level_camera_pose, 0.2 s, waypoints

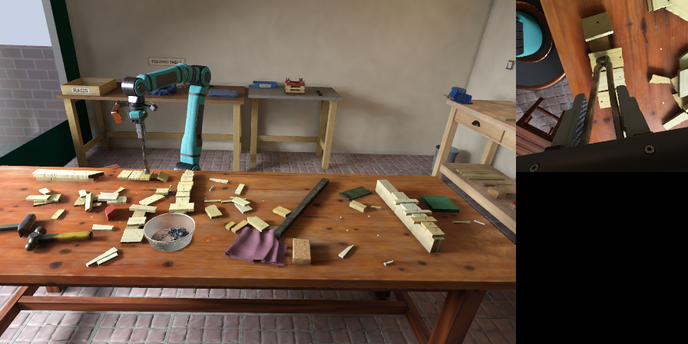R -538 533 1479, 4 100 0, 2 0 -100, 35. Base. Camera 1543, 2 44 90, 100 -4 0
R366633620504600500502500400035 B500500500

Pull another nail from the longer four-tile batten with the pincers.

R366637620504600500502499400035
